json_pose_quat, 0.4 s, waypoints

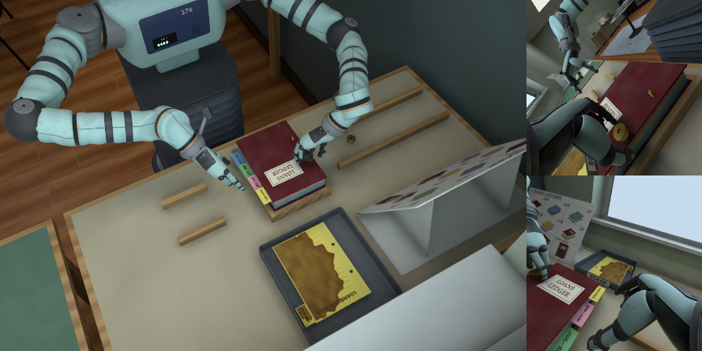R 533 -39 906, 0 50 -87, 100 0 0, 51, tips 13 -4 105, 12 82 106, 5 37 62. L 557 162 872, 0 0 -100, 14 99 0, 30, tips 13 -10 104, 13 -69 105, 6 -37 62. Base. Camera 1136 -219 1809, -52 22 -83, 46 89 -5
{"right": {"position": [0.533, -0.039, 0.906], "rotation": [0.184, -0.682, -0.684, -0.182], "gripper": 0.051, "thumb": [0.013, -0.004, 0.105], "index": [0.012, 0.082, 0.106], "middle": [0.005, 0.037, 0.062]}, "left": {"position": [0.557, 0.162, 0.872], "rotation": [0.001, 0.070, 0.998, -0.002], "gripper": 0.030, "thumb": [0.013, -0.010, 0.104], "index": [0.013, -0.069, 0.105], "middle": [0.006, -0.037, 0.062]}, "base": [0.000, 0.000, 0.000]}

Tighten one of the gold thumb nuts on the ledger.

{"right": {"position": [0.533, -0.039, 0.907], "rotation": [0.185, -0.683, -0.683, -0.181], "gripper": 0.050, "index": [0.013, 0.081, 0.106], "middle": [0.005, 0.036, 0.062]}, "left": {"position": [0.555, 0.162, 0.873], "rotation": [-0.003, -0.092, 0.996, 0.001], "thumb": [0.014, -0.009, 0.104], "index": [0.012, -0.069, 0.105]}}
